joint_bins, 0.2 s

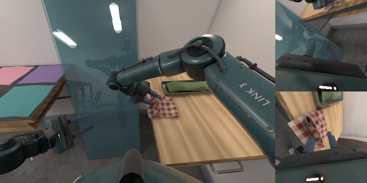R joints 101 -9 -126 70 97 -112 69, 465 -100 876, -1 -82 -57, 0 -57 82, 42. L joints 41 91 -80 144 -19 -17 34, 359 189 870, 69 -59 -42, -67 -27 -69, 37. Torso joints 316. Base. Head -2 42. Camera 113 -3 1251, 74 -3 -67, -4 -100 0

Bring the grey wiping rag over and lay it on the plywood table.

130 125 131 125 130 124 126 105 128 128 128 128 128 128 128 86 128 128 128 128 128 128
